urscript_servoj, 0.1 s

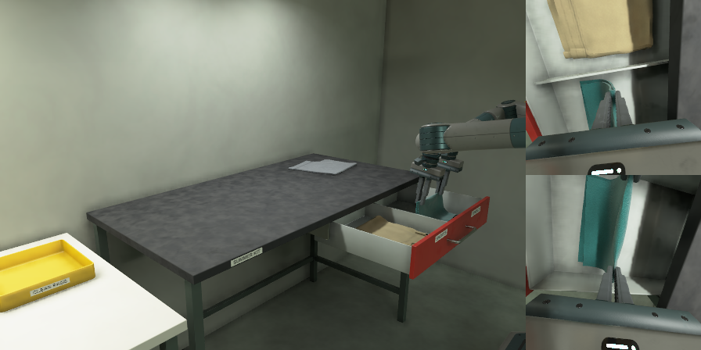R joints 85 26 -104 96 -105 72 -16, 637 -98 825, 13 0 -99, 99 0 13, 6. L joints 83 25 -101 95 74 -74 -16, 640 90 825, 13 0 -99, 99 0 13, 11. Torso joints 707. Base. Camera -104 1774 1432, 69 -67 -27, -70 -71 -2
servoj([1.4754, 0.4496, -1.8079, 1.6827, -1.8306, 1.2637, -0.2708]) # right
rq_move(243) # right
servoj([1.4454, 0.4333, -1.7614, 1.6601, 1.2958, -1.2998, -0.2870]) # left
rq_move(234) # left
set_torso([0.707])
set_base([0.000, 0.000, 0.0000])

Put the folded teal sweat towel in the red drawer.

servoj([1.4339, 0.4298, -1.8319, 1.6272, -1.9522, 1.1981, -0.2548]) # right
rq_move(241) # right
servoj([1.4027, 0.4174, -1.7821, 1.6065, 1.1745, -1.2278, -0.2769]) # left
rq_move(244) # left
set_base([0.000, 0.000, -0.0001])
